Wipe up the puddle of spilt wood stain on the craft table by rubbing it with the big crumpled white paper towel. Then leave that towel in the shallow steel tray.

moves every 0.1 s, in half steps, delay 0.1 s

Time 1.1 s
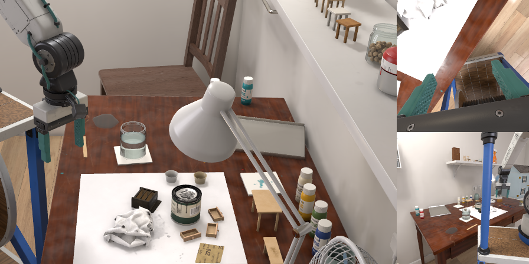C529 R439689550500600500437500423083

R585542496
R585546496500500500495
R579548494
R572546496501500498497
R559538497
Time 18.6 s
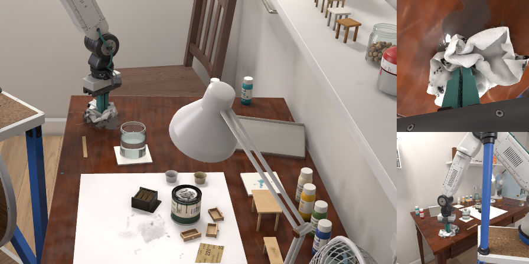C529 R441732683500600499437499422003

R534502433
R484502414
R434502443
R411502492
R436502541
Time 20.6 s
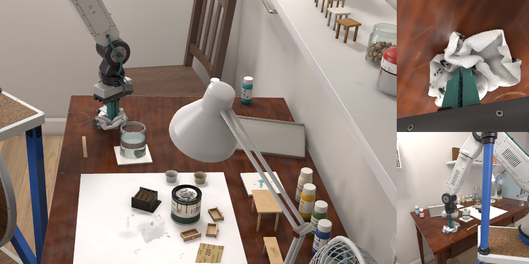C529 R447732668499600501437500423003

R471502450
hold
hold
hold
R509502517
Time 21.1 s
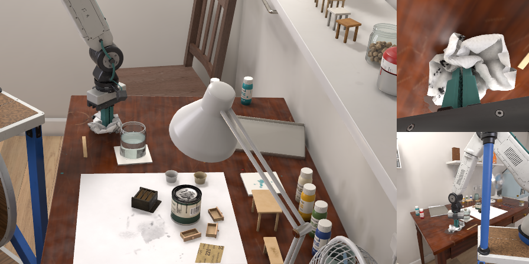C529 R443732661500600500437500423003

R530502553
R517502576
R464502579
R425502549
R411502490
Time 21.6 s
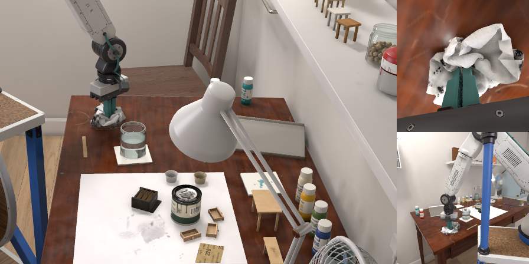C529 R439732677500600500437500423003

R439502444
R493502425
R544502449
R575502499
R562502550
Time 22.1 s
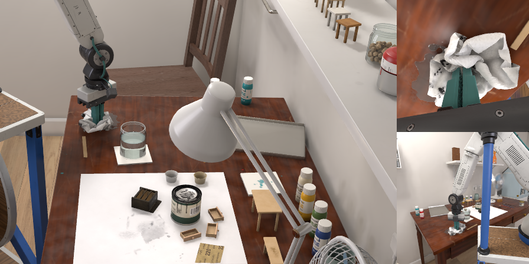C529 R440732666499600500437500423003

R519502589
R467502582
R425502542
R427502487
R464502439
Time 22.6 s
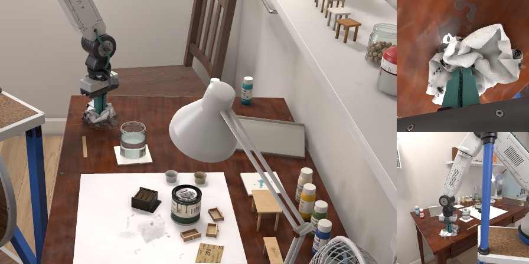C529 R432732678501600500437500423003

R516502432
R569502458
R586502507
R565502561
R519502583
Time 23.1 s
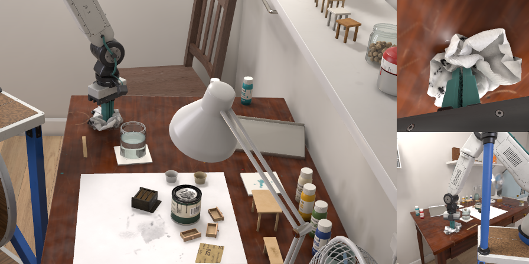C529 R445732674499600500437499423003

R462502570
R433502522
R436502462
R478502427
R534502420
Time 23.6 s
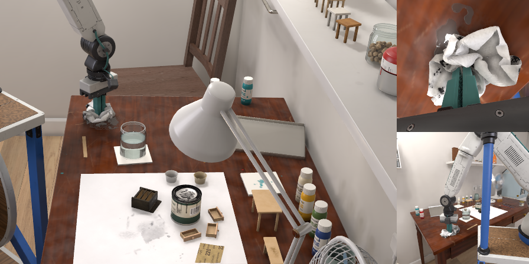C529 R435732674500600501437501423003

R572502455
R586502511
R557502554
R499502573
R449502552
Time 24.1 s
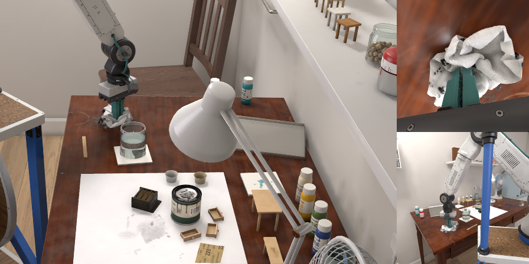C529 R448732678500600500437500423003

R421502498
R437502446
R481502411
R532502422
R571502465
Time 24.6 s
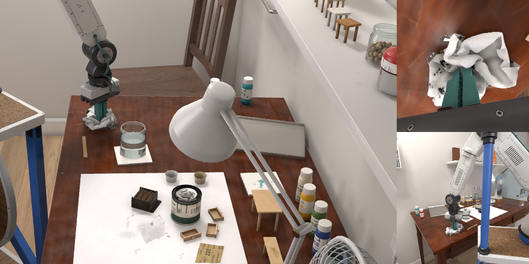C529 R439732667500600501437501423003

R570502519
R533502564
R478502573
R425502542
R412502493
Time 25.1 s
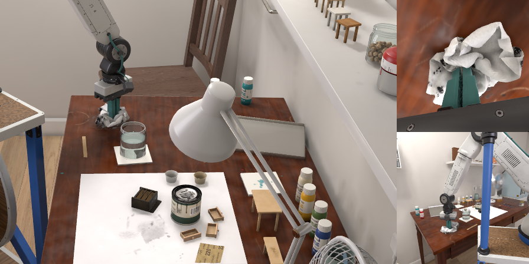C529 R442732676500600500437500423003

R435502439
R484502420
R540502437
R565502484
R562502543
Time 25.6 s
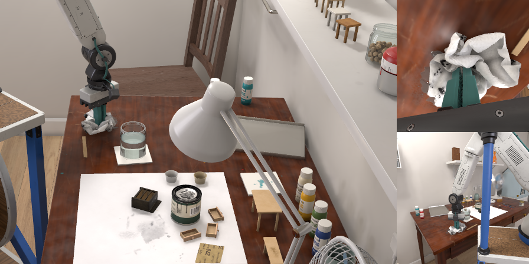C529 R441732664499600500437500423003

R522502580
R462502580
R445502559
R467502528
hold
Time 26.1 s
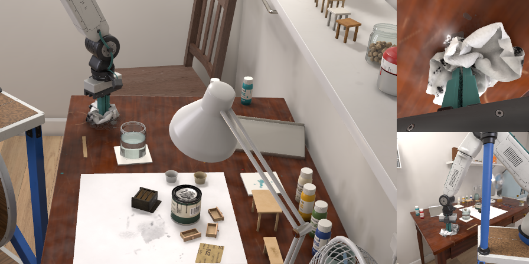C529 R438732680500600500437500423003

R498502499
hold
R519502485
R555502456
R553502428
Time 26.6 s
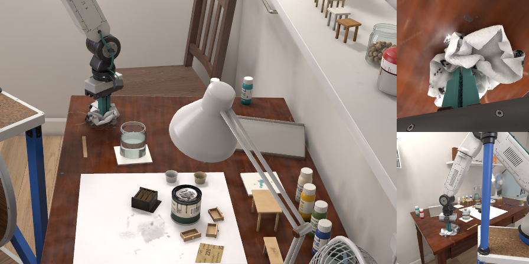C529 R443732676500600500437500423003

R512502412
R466502432
R433502478
R441502530
R478502575
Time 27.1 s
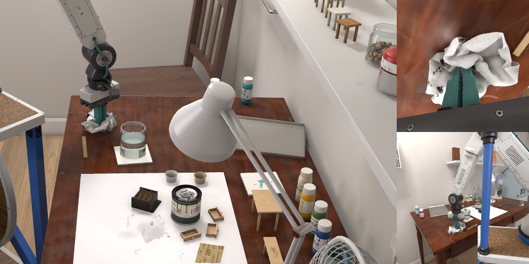C529 R436732665501600500437500423003

R528502581
R573502555
R586502507
R565502457
R516502434
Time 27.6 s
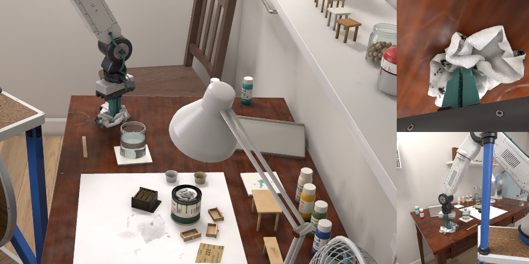C529 R450732674499600500437500423003

R459502442
R424502482
R418502536
R449502573
R500502585
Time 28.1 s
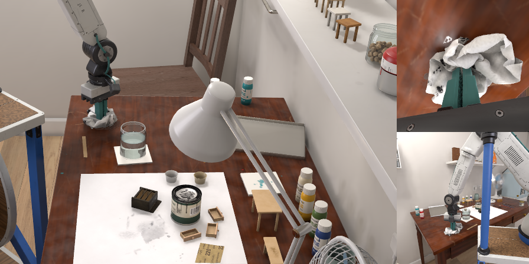C529 R436732676501600500437500423003

R543502559
R567502507
R553502455
R509502419
R458502423
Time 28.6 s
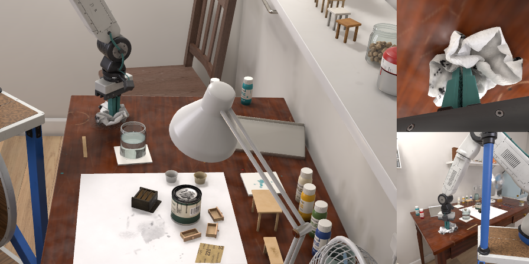C529 R446732674500600501437500423003

R414502458
R413502505
R441502551
R493502565
R549502546
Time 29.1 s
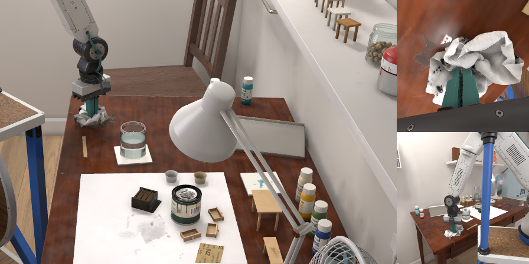C529 R431732677500600499437500423003

R577502502
R574502449
R537502417
R482502413
R443502447
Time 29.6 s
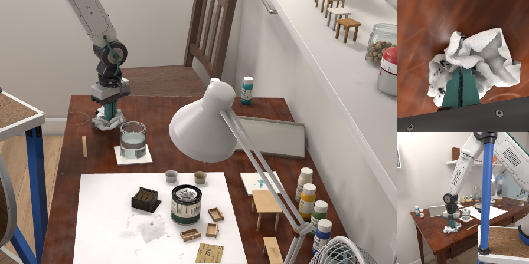C529 R443732665500600501437501423003

R429502502
R454502549
R504502578
R553502568
R588502528
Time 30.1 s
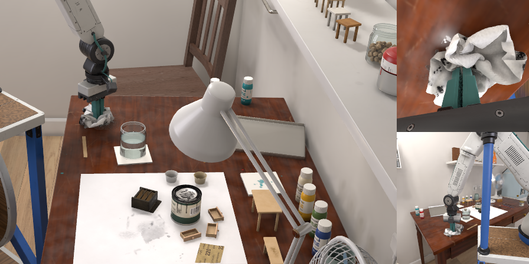C529 R437732675500600499437499423003

R582502476
R544502436
R493502433
R441500461
R422502510
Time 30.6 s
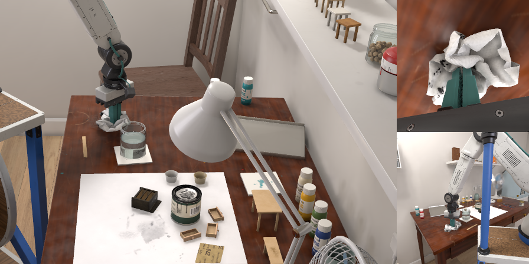C529 R444732666500600501437500423003

R436502562
R477502585
R530502580
R565502561
R576502539
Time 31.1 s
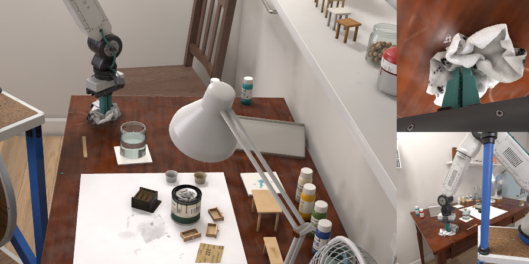C529 R444732684499600499437499423003

R561502520
R529502507
hold
R502502501
hold
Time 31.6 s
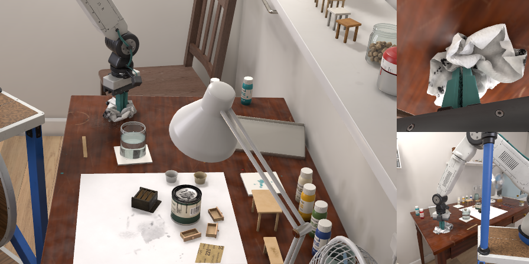C529 R451732686500600500437500423003

hold
R475502493
R433502478
R419502449
R446502415
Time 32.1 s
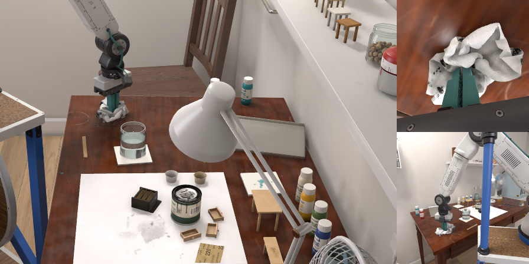C529 R441732681501600500437501423003

R500502423
R558502467
R562502523
R513502569
R457502562
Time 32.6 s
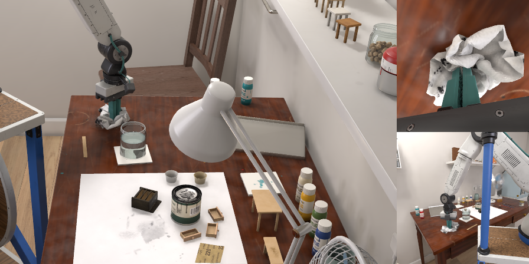C529 R447732679500600500437499423003

R419502507
R439502453
R499502420
R551502442
R578502504
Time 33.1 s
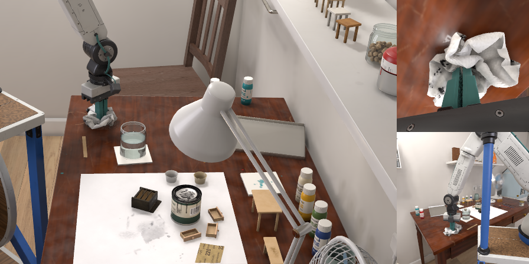C529 R441732670500600501437500423003

R552502555
R490502576
R440502547
R423502479
R459502434
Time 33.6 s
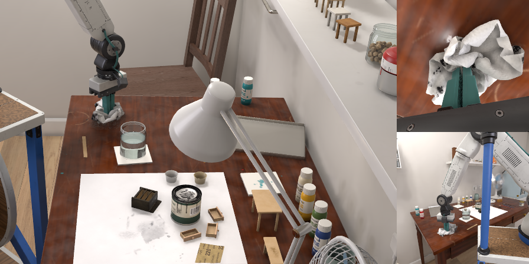C529 R438732679501600500437500423003

R525502424
R567502464
R572502530
R555502575
R529502586
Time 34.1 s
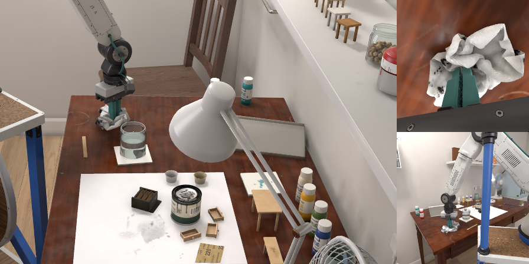C529 R450732678499600500437499423003

R511502568
R503502532
hold
hold
hold
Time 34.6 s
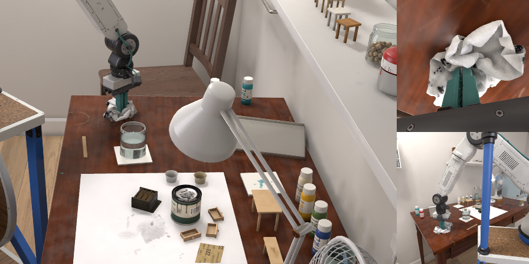C529 R451732686500600500437500423003

R499492502
R499482502
R502468501500504500500
R504458499500510500500
R512446495500518500500
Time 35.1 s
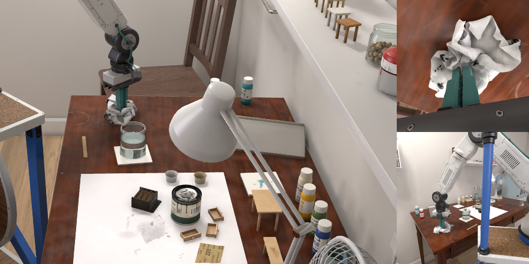C529 R452726686500600500434500425003

R521442494500526500500
R534446489500532500500
R546456486500532500500
R555466485500532500500
R557476484500532500500
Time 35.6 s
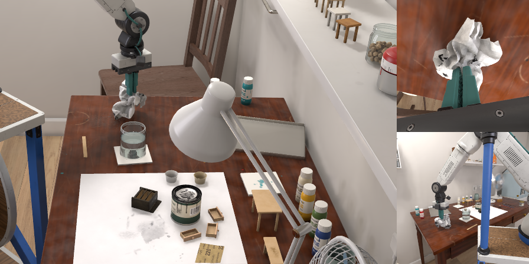C529 R462713683500600500415500447003

R550482486500528500500
R543484488498522499500
R532488491498516499500
R521494494500512500500
R511496497
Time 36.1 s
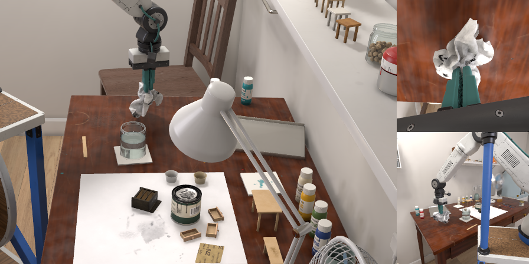C529 R473709680500600500407500464003

hold
hold
hold
hold
hold
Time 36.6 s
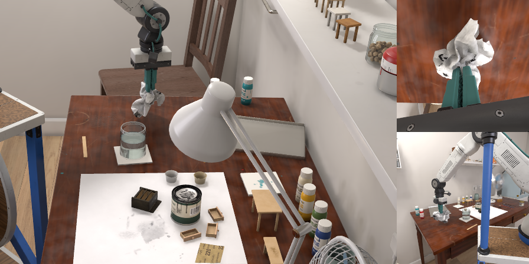C529 R473709680500600500406500465003

hold
R484500499
R465500498
R442502497
R424508496
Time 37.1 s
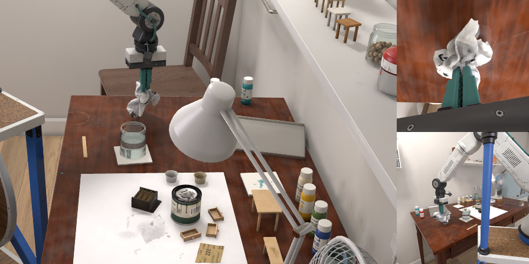C529 R468709680500600500406500465003

R415520498
R415534498
R430554496
R447566497
R469566499
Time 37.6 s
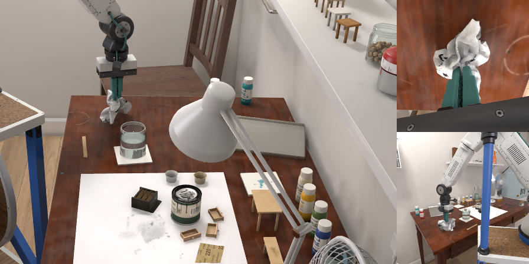C529 R447719679500600500406500465003

R485552500
R494540498
R498528499
R500516500
hold
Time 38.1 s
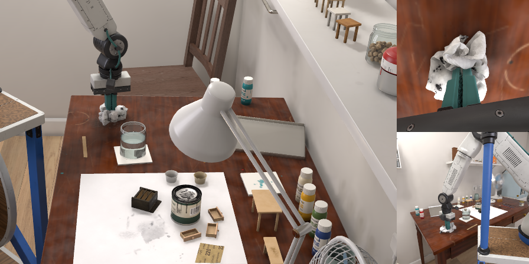C529 R444731679500600500406500465003

hold
R501500498
R497500482
R492502471
R476502495
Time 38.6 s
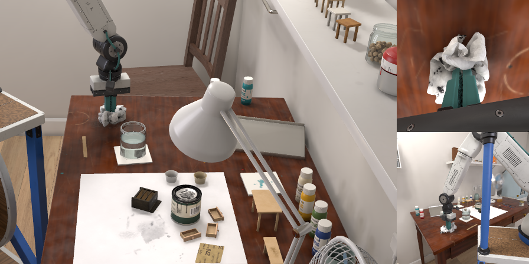C529 R443731675500600500406500465003

R468502532
R501500552
R545502547
R558502503
R547502454
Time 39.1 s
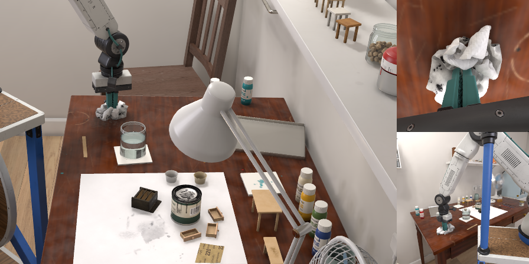C529 R447732683499600500406499465003

R497502439
R449502456
R437500508
R457502554
R509502561
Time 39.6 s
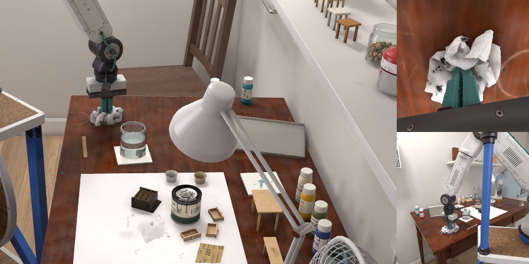C529 R439732680500600500406500465003

R555502539
R560502487
R536502442
R484502441
R441502468
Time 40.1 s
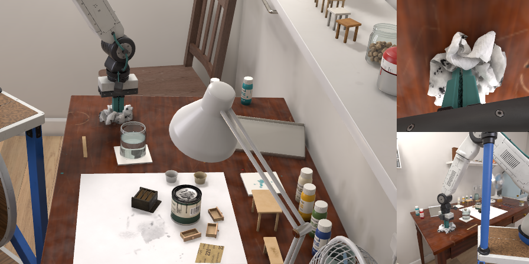C529 R447732676500600501406500465003

R440502520
R469502562
R520502558
R568504533
R587502509
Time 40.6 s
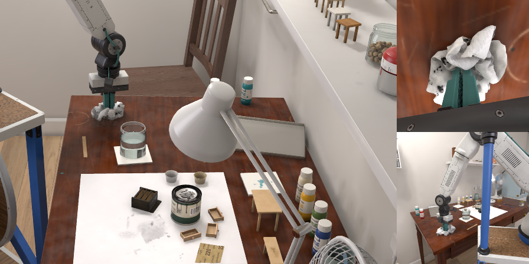C529 R446732685499600500406499465003

R582502499
R549504496
R517502499
hold
hold
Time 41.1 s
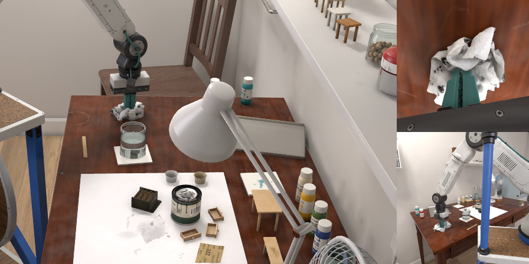C529 R457732685499600500406499465003

R500484500
R502460499
R512434495
R528418491
R548422487
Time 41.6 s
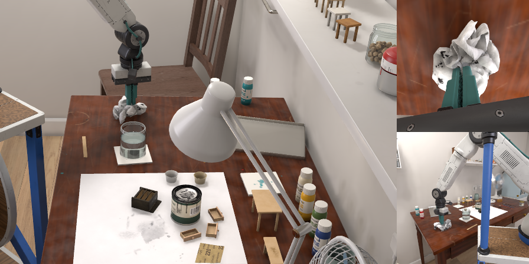C529 R461719684500600500406500465003

R562438481
R558458482
R541476487
R521490494
R507496498
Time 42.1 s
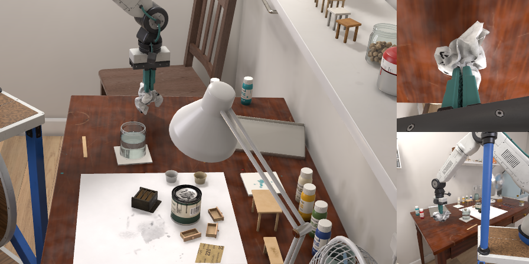C529 R473709680499600500406499465003

hold
hold
hold
hold
hold
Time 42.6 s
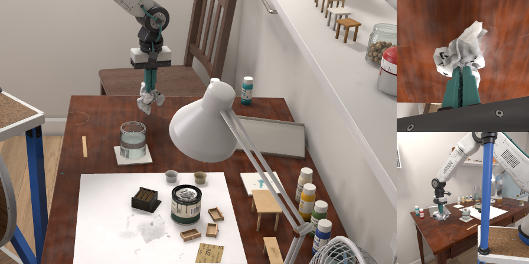C529 R473709680500600500406500465003

hold
hold
hold
hold
hold
